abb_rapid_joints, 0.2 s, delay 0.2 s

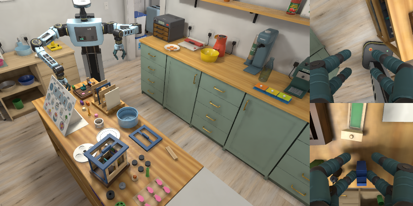R joints 78 44 -105 84 -97 66 -78, 505 -241 32, 0 -1 -100, 51 -86 1, 34, tips 19 -25 131, 19 25 131, -19 15 132, -19 -15 132. L joints 101 70 -89 117 -82 98 -38, 416 283 279, 0 0 -100, 9 -100 0, 33, tips 19 25 131, 19 -25 131, -19 -26 131, -19 26 131. Torso joints 724. Base. Camera 2093 180 1100, -75 20 -63, 23 97 4
T_ROB_R: MoveAbsJ [78.0,44.0,-105.0,84.0,-97.2,66.0,-78.0], vmax, fine, tool0;
T_ROB_R: g_MoveTo 33.6;
T_ROB_R: Set_thumb [18.6,-25.1,131.1];
T_ROB_R: Set_index [18.6,24.7,131.3];
T_ROB_R: Set_middle [-18.6,14.9,131.5];
T_ROB_R: Set_ring [-18.6,-14.7,131.7];
T_ROB_L: MoveAbsJ [100.6,70.4,-89.3,116.8,-81.9,97.6,-37.8], vmax, fine, tool0;
T_ROB_L: g_MoveTo 33.5;
T_ROB_L: Set_thumb [18.6,24.8,130.6];
T_ROB_L: Set_index [18.6,-24.9,130.8];
T_ROB_L: Set_middle [-18.6,-25.6,130.7];
T_ROB_L: Set_ring [-18.6,25.6,130.6];
Set_torso [724.4];
Set_base [0.0,0.0,0.0];

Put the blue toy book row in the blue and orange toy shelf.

T_ROB_R: MoveAbsJ [85.2,41.4,-101.3,90.3,-93.6,76.5,-70.9], vmax, fine, tool0;
T_ROB_R: g_MoveTo 33.9;
T_ROB_R: Set_thumb [18.6,-25.3,131.4];
T_ROB_R: Set_index [18.6,25.0,131.4];
T_ROB_R: Set_middle [-18.6,5.1,127.7];
T_ROB_R: Set_ring [-18.6,-4.4,127.8];
T_ROB_L: MoveAbsJ [100.6,70.4,-89.4,116.7,-81.9,97.6,-37.9], vmax, fine, tool0;
T_ROB_L: g_MoveTo 33.6;
T_ROB_L: Set_middle [-18.6,-25.4,130.7];
T_ROB_L: Set_ring [-18.6,25.4,130.6];
